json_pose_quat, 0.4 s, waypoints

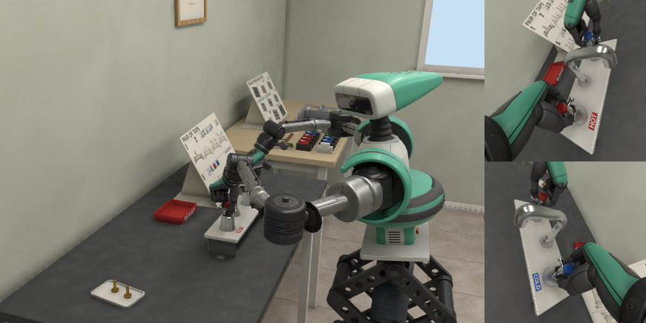R 490 -105 131, 0 0 -100, 71 70 0, 9, tips 15 30 124, 15 63 126, 7 45 62, -10 43 55, -22 42 51. L 489 107 134, 0 0 -100, -71 70 0, 9, tips 15 -30 125, 15 -64 125, 7 -45 62, -10 -43 55, -22 -42 50. Base. Camera -2 1510 812, 29 -90 -33, -95 -31 2
{"right": {"position": [0.490, -0.105, 0.131], "rotation": [0.001, 0.385, 0.923, 0.000], "gripper": 0.009, "thumb": [0.015, 0.030, 0.124], "index": [0.015, 0.063, 0.126], "middle": [0.007, 0.045, 0.062], "ring": [-0.010, 0.043, 0.055], "little": [-0.022, 0.042, 0.051]}, "left": {"position": [0.489, 0.107, 0.134], "rotation": [0.001, 0.387, -0.922, 0.001], "gripper": 0.009, "thumb": [0.015, -0.030, 0.125], "index": [0.015, -0.064, 0.125], "middle": [0.007, -0.045, 0.062], "ring": [-0.010, -0.043, 0.055], "little": [-0.022, -0.042, 0.050]}, "base": [0.000, 0.000, 0.000]}

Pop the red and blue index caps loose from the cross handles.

{"right": {"position": [0.489, -0.104, 0.141], "rotation": [0.000, 0.384, 0.923, 0.000], "gripper": 0.020, "thumb": [0.015, 0.022, 0.125], "index": [0.015, 0.072, 0.126], "middle": [0.007, 0.043, 0.067], "ring": [-0.010, 0.040, 0.058], "little": [-0.021, 0.039, 0.054]}, "left": {"position": [0.489, 0.107, 0.143], "gripper": 0.020, "thumb": [0.015, -0.023, 0.124], "index": [0.015, -0.072, 0.125], "middle": [0.007, -0.044, 0.068], "ring": [-0.010, -0.042, 0.059], "little": [-0.021, -0.039, 0.053]}}
